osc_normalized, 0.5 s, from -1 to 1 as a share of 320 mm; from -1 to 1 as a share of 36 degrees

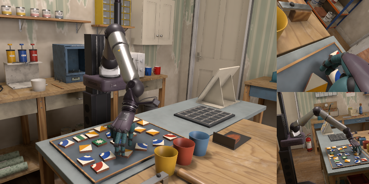R 649 -353 897, 1 -1 -100, 42 -91 1, 64, tips 15 7 124, 24 86 125, 6 87 125, -10 40 66, -21 39 60. Base. Camera 1239 -850 1311, -71 66 -24, 68 73 3

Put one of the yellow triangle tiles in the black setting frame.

[0.000, -0.001, -0.029, 0.000, 0.000, 0.000, -0.34, 0.000, 0.000, 0.000, 0.000, 0.000, 0.000, 0.000, 0.000, 0.000, 0.000, 0.000, 0.000, 0.000, 0.000, 0.000, 0.000, 0.000, 0.000]
